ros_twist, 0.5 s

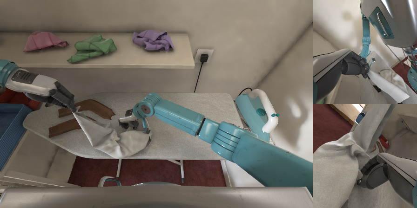R 400 125 899, 0 0 -100, 20 98 0, 26, tips 15 27 125, 21 67 126, 4 68 125. L 328 254 1171, -1 -29 -96, 3 96 -29, 0, tips 15 -54 122, 21 -61 125, 5 -39 121. Base. Head 0 54. Camera 100 0 1506, 58 0 -81, 0 -100 0

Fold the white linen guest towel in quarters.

right_twist: {linear: {x: -0.001, y: 0.000, z: -0.010}, angular: {x: 0.00, y: 0.00, z: 0.00}}
right_gripper: {position: 0.026}
right_thumb: {thumb_x: 0.000, thumb_y: 0.000, thumb_z: 0.000}
right_index: {index_x: 0.000, index_y: 0.000, index_z: 0.000}
right_middle: {middle_x: 0.000, middle_y: 0.000, middle_z: 0.000}
left_twist: {linear: {x: 0.000, y: 0.000, z: 0.000}, angular: {x: 0.00, y: 0.00, z: 0.00}}
left_gripper: {position: 0.000}
left_thumb: {thumb_x: 0.000, thumb_y: 0.000, thumb_z: 0.000}
left_index: {index_x: 0.000, index_y: 0.000, index_z: 0.000}
left_middle: {middle_x: 0.000, middle_y: 0.000, middle_z: 0.000}
cmd_vel: {linear: {x: 0.000, y: 0.000}, angular: {z: 0.000}}
head: {pan: 0.00, tilt: 0.00}
